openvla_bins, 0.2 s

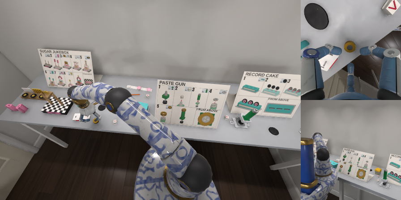R -376 119 824, 0 62 78, 15 78 -61, 48, tips 0 -32 133, 27 16 133, -27 15 133. Base. Camera 779, 0 -61 -79

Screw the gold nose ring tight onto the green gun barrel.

127 134 139 128 128 128 72 128 131 127 125 126 126 132 125 126 128 128 128
